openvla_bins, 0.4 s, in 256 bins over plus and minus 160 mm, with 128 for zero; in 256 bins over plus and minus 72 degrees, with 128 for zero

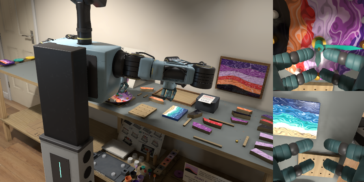R 177 56 1312, -4 92 38, -44 32 -84, 14, tips 19 -15 109, 19 15 109, -19 15 109, -19 -14 109. L -107 17 1510, -4 93 38, 53 -30 79, 12, tips 19 14 108, 19 -14 108, -19 -9 108, -19 9 108. Base. Camera 649, 4 -93 -38

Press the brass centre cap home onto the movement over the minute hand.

186 161 98 127 132 130 30 128 128 128 128 128 128 128 128 128 128 128 128 77 98 126 128 124 127 32 128 128 129 128 128 129 128 127 129 128 129 129 128 128 128
